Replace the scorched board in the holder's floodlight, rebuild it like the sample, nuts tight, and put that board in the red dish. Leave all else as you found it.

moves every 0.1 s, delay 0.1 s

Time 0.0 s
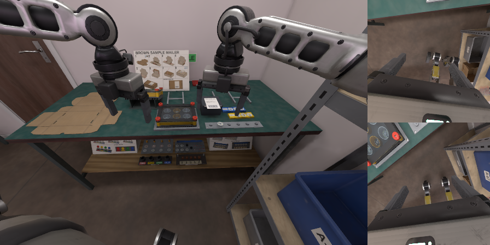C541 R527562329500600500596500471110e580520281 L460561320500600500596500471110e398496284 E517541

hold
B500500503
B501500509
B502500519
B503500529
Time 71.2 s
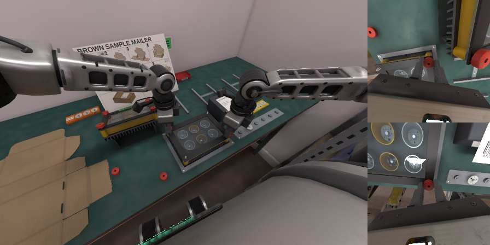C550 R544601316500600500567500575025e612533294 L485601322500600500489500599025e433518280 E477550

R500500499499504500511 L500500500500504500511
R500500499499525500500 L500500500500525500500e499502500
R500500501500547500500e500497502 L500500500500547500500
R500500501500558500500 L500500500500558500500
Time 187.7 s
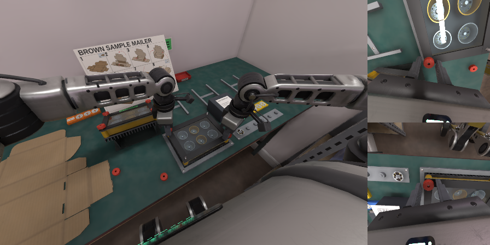C550 R544603316500600500430500428036e612538293 L485603322500600500505500400036e428535280 E477550

R500499500500439501500 L500500500500439500500e500499500
R500500499500440500500 L500500500500439500500
R500500500500440500500 L500500500500440500500
R500500500500439500500 L500500500500440499500e501499501
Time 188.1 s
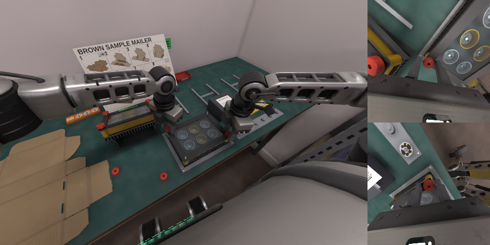C550 R544602316500600500523500403036e612536293 L485602322500600500587500451036e428534280 E477550

R500500500500439500500 L500500500500439499500
R500500500500440500500 L500500500500439500500
R500500500500440500500 L500500500499440500500e499500499
R500500500500439500500 L500500500500440500500
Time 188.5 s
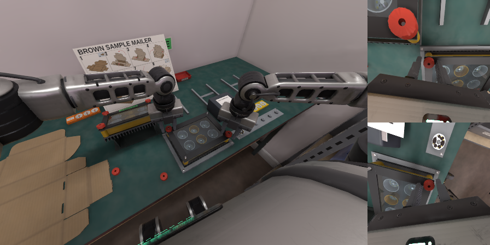C550 R544602316500600500591500458036e612536294 L485602322500600500593500538036e428534280 E477550

R500500500500439500500 L500500500500440500500
R500500500500439500500 L500500500500440500500e500499500
R500500500500440500500 L500500500500439500500
R500500500500444500500 L500500500500443500500
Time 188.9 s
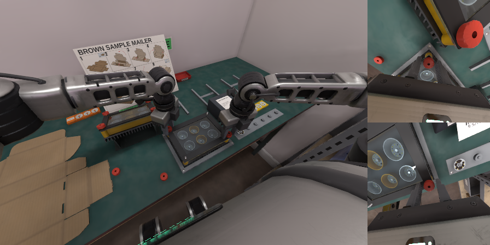C550 R544603316500600500589500545036e612537293 L485603322500600500529500596036e428535280 E477550

R500500500500464499500 L500500500500464500500e500498500
R500500500500487499483 L500500500500487500483
R500500500500498500500
hold
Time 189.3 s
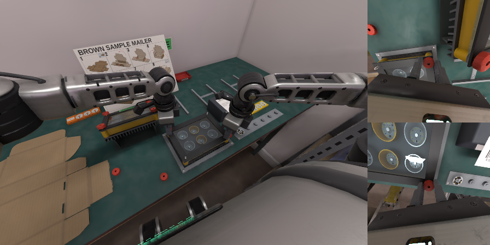C550 R544603316501600500562500578025e612537294 L485603322500600500486500599025e428534280 E477550

hold
R500500500500504500500 L500500500500504500500
R500501500500525500500 L500500500500525500500
R500501500500548500500 L500500500500548500500
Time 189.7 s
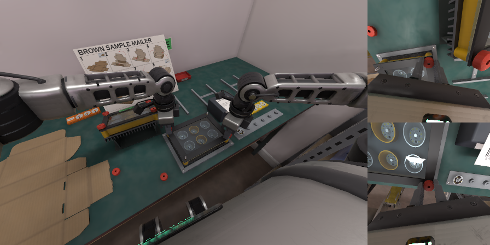C550 R544603316500600500567500574025e612537294 L485603322500600500492500600025e428534280 E477550

R500501500500558500500 L500500500500558500500
R500501500500560500500 L500500500500560500500e500498500
R500501500500561500500 L500500500500560500500
R500501500500561500500 L500500500500560500500
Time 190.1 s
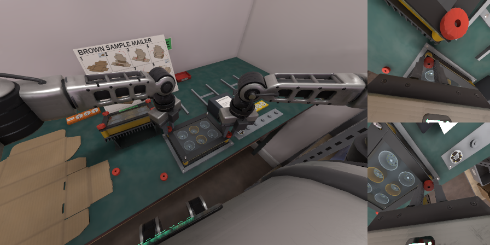C550 R544603316500600500600500499025e612537294 L485603322500600500570500572025e428535280 E477550

R499501500500561500500 L500500500500561500500e500499500
R499501500500561500500 L500500500500561500500
R499501500500561500500 L500500500500560500500
R499501500500560500500e500497501 L500500500500560500500e500499500
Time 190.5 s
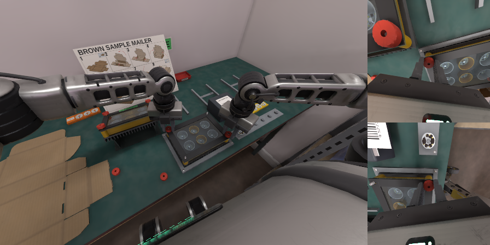C550 R544603316500600500561500421025e612537293 L485603322500600500600500490025e428534280 E477550

R499501500500560500500 L500500500500561500500
R499501500500561500500 L500500500500561500500
R499501500500561500500 L500500500500560500500e500499500
R498501501500560500500 L500500500500560500500
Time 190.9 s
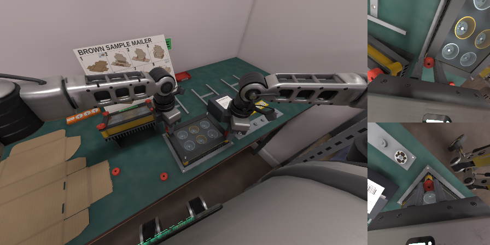C550 R544603315500600500476500403025e612537293 L485603322500600500554500416025e428535280 E477550

R499501501500560500500 L500500500500561500500
R499501501501561500500 L500500500500561500500e500499500
R499501501501561500500 L500500500500560500500
R499500502501561500500 L500500500500560500500
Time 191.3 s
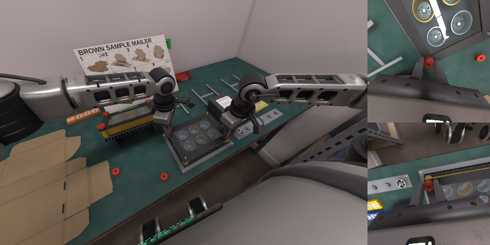C550 R544603315500600500409500457025e612537293 L485603322500600500468500405025e428535280 E477550

R499500502500561500500 L500500500500560500500
R499501502500561500500 L500500500500561500500e500499500
R500501502501560500500 L500500500500561500500
R500501502501560499500 L500500500500560500500
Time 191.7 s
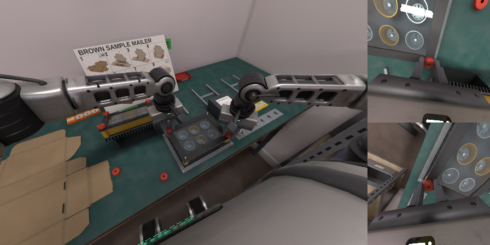C550 R544603315500600500410500544025e612538293 L485603322500600500406500465025e428535280 E477550

R500501501500561499500 L500500500500560500500e500499500
R500501501500557500500 L500500500500556500500
R500501501500536500500 L500500500500536500500
R500500501500513500500
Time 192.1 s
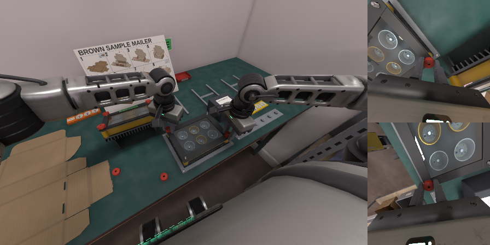C550 R544603315500600500472500596025e612538293 L485603322500600500411500545025e428535280 E477550

L500500500500502500500
hold
R500500501500496500511 L500500500500496500511
R500500501500475500500 L500500500500475500500e501497501
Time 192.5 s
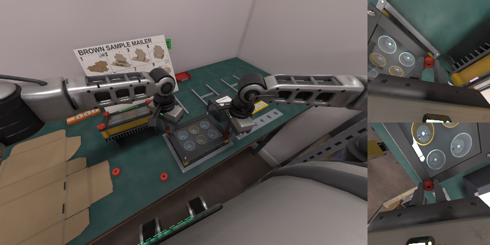C550 R544603315500600500476500597027e612538293 L485603322500600500413500549025e428535280 E477550

R500500500500453500500e500497501 L500500500500453500500
R500500500500442500500 L500500500500442500500
R500500500500440500500 L500500500500440500500
R501501499500439500500 L500501500500439500500
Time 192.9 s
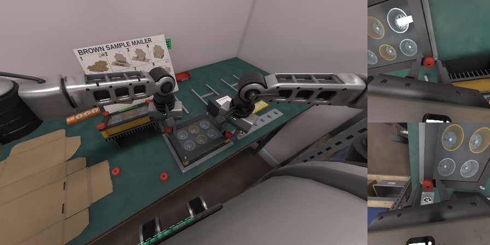C550 R544603316500600500420500560036e612537293 L485603322500600500401500483036e428534280 E477550

R500500500500439500500 L500500500500439500500e500500500
R500500500500440500500 L500500500500440500500
R500500500500440500500 L500500500500440501500
R500500500500439500500 L500500500500440500500e500499500
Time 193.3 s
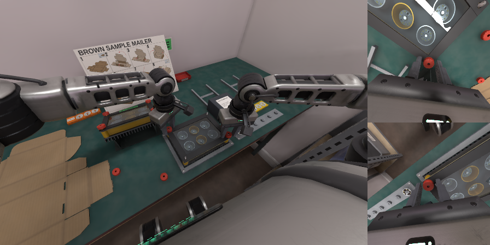C550 R544603316500600500403500475036e612537293 L485603322500600500452500413036e428535280 E477550

R500500500500439500500 L500500500500440500500
R500500500500440500500 L500500500500439500500
R500500500500440500500 L500500500500439500500e500499500
R500500500500440500500 L500500500500440500500
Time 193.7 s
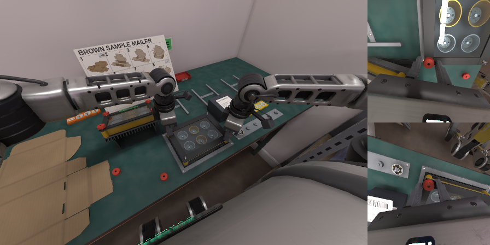C550 R544603316500600500459500409036e612538293 L485603322500600500538500408036e428536280 E477550

R500500500500439500500 L500500500500440500500
R500500500500439500500 L500500500500440500500e500499500
R500500500500440500500 L500500500500440500500
R500500500499440500500 L500500500500439499500
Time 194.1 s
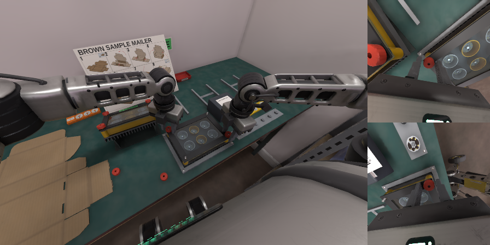C550 R544603316500600500546500411036e612537293 L485603322500600500596500472036e428535280 E477550

R500500500499440500500e500496501 L500500500500439499500e499499501
R500500500500439500500 L500500500500440500500
R500500500500439500500 L500499500500440500500
R500500500500440500500 L500500500500440500500e500498500
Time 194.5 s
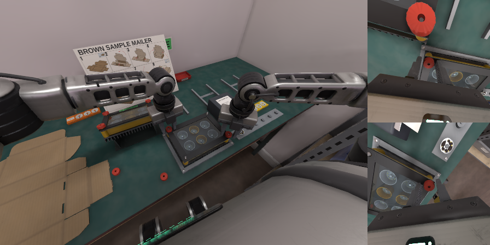C550 R544603316500600500598500480036e612537294 L485603322500600500582500557036e428535280 E477550

R500500500500440500500 L500500500500440500500
R500500500500440500500 L501500500500439500500
R500500500500444500500 L500500500500443500500
R500500500500464500500 L499500500500464500500e498498499
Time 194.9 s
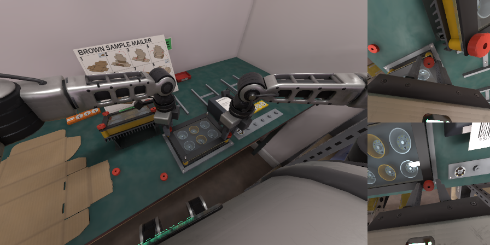C550 R544603316500600500584500555036e612537294 L485603322500600500517500598036e428535280 E477550

R500500500500486500479 L500500500500487500479
hold
hold
hold
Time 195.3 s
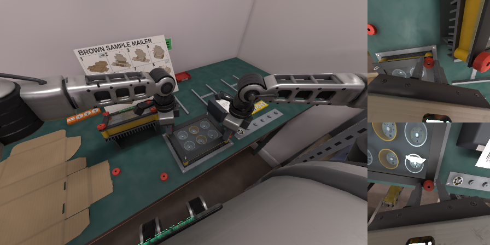C550 R544603316500600500561500579036e612537294 L485603322500600500485500599024e428535280 E477550

hold
hold
R500500500500505500500 L500500500500504500500
R500500500500525500500 L500500500500525500500
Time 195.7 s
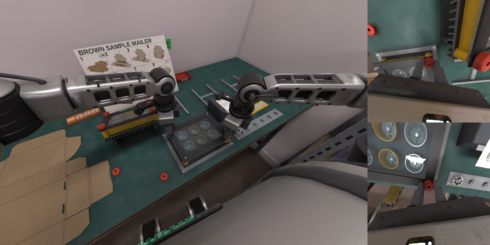C550 R544603316500600500562500578024e612537294 L485603322500600500486500599024e428535280 E477550

R500500500500547500500 L500500500500548500500
R500500500500558500500 L500500500500558500500e500500500
R500500500500560500500 L500500500500560500500
R500500500500561500500 L500500500500560500500
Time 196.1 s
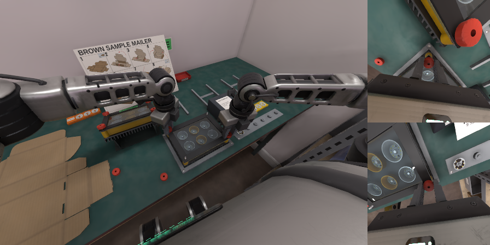C550 R544603316500600500598500521024e612537294 L485603322500600500552500585024e428535280 E477550

R500500499500561500500 L500500500500560500500e500499500
R499500499500560500500 L500500500500561500500
R499500500500560500500 L500501500500561500500
R499500500500560500500 L500501500500560500500e500499500
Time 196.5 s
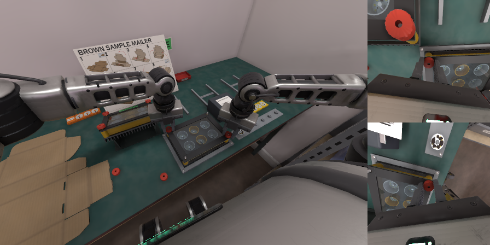C550 R544603316500600500578500437024e612537293 L485603322500600500599500512024e428535280 E477550

R499500500500560500500e499497502 L500501500500560500500
R499500500500560500500 L500500500500561500500
R499500500500561500500 L500500500500561500500
R498500500500561500500 L500500500500560500500
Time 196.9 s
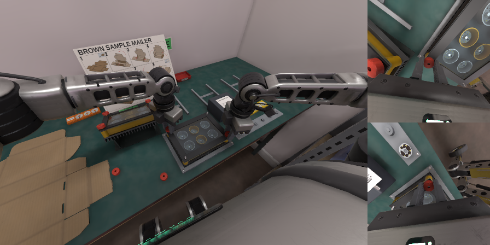C550 R544603315500600500499500400024e612536293 L485603322500600500572500430024e428534280 E477550

R498500501500560500500 L500500500500560500500e500498500
R498500501500560500500 L500500500500560500500
R499500501500561500500 L500501500500561500500
R499500501500561500500 L500500500500561500500e500499500
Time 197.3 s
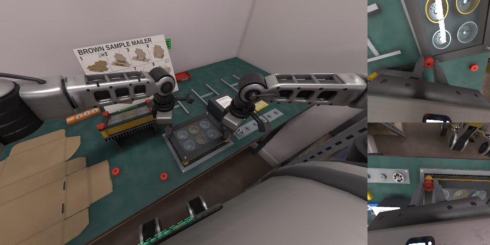C550 R544603315500600500421500438024e612537293 L485603322500600500491500400024e428535280 E477550

R499500502501560500500 L500500500500560500500
R499500502501560500500 L500500500500560500500
R499500502501561500500 L500500500500561500500e500499500
R500500502500562500500 L500501500500562500500
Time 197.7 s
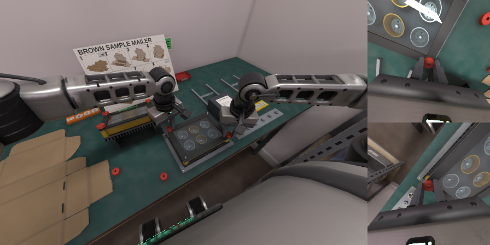C550 R544603315500600500402500522024e612537293 L485603322500600500417500444024e428535280 E477550

R500500502500562500500 L500501500500562500500
R500500502500562500500 L500501500500562500500e500499500
R500500501500558500500 L500501500500558500500
R499500501501537500500 L500500500500537500500
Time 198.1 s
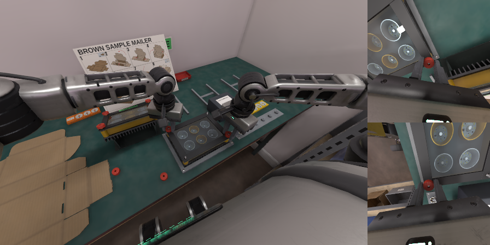C550 R544603315500600500446501584026e612538293 L485603322500600500402500518026e428534280 E477550

L500500500500515500500
R499500501500504500500
hold
R500500501500498500511 L500500500500497500511
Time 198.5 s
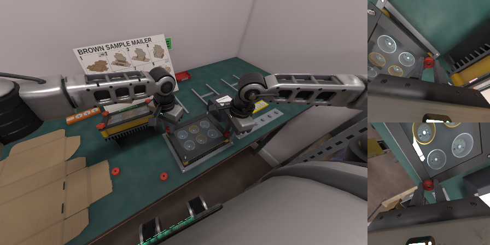C550 R544603315500600500475500597025e612538293 L485603322500600500413500549025e428534280 E477550

R500500501500477500500 L500500500500477500500
R500500500500454500500e500496500 L500500500500454500500e500498501
R500500500500443500500 L500500500500443500500
R500500500500441501500 L500500500501441500500
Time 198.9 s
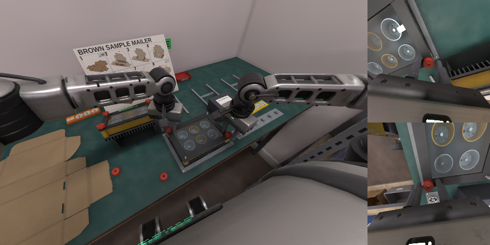C550 R544603316500600500435500576036e612538293 L485603322500600500400500506036e428535280 E477550

R500501500500441500500 L500501500500441500500e500500500
R500500500500445500500 L500500500500445500500
R500500500500465500500 L500500500500465500500
R500500500500487500479 L500500500500487500479
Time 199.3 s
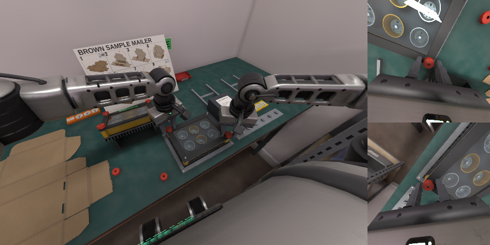C550 R544603316500600500400500505036e612538293 L485603322500600500427500431036e428535280 E477550

hold
hold
hold
R500500500500504500500 L500500500500504500500
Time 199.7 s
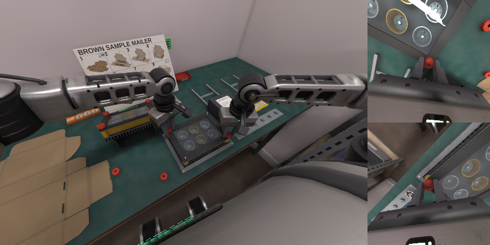C550 R544603316500600500400500500025e612538293 L485603322500600500431500428025e428535280 E477550

R500500500500525500500 L500500500500524500500
R500500500500547500500 L500500500500547500500e500499500
R499500500500558500500 L500500500500559500500
R499500500500561500500 L500500500500562500500
